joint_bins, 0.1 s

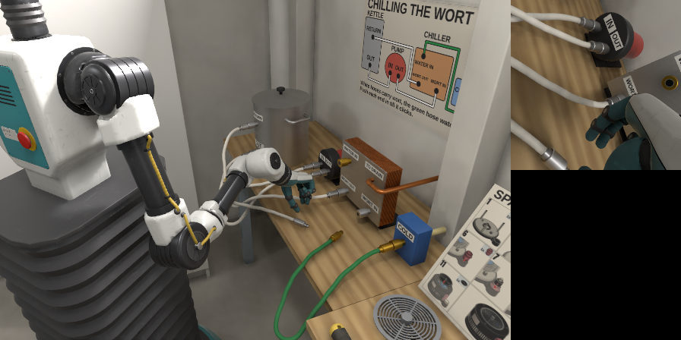R joints -9 17 109 -7 -63 11, 404 -371 78, 2 -29 -96, 99 -11 5, 28, tips 15 25 124, 23 68 126, 6 68 125, -10 40 66, -21 39 60. Torso joints 405. Base. Camera -411 -723 726, 73 45 -51, 50 -87 -5

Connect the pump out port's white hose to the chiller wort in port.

128 128 128 128 127 129 74 128 128 128 128 128 128 128 128 128 128 128 128 128 128 128 128 128 128 128
